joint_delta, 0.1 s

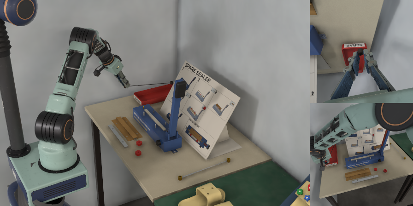R joints -43 49 13 74 -47 40 68, 553 504 921, 51 12 -85, -24 97 -1, 14. Torso joints 332. Camera -349 -1347 1979, 44 75 -50, 87 -50 0

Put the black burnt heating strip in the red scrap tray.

R539563513401516507428486
